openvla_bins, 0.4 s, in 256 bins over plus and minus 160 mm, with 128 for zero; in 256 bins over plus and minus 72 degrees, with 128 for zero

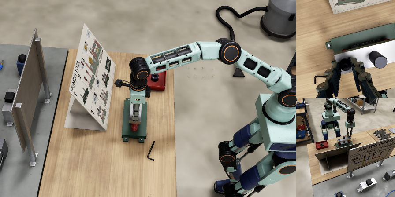R -53 63 1706, -8 62 78, 1 -78 63, 24. Base. Camera 2410, 8 -63 -77

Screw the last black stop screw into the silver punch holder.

128 128 128 128 128 128 0 128 128 128
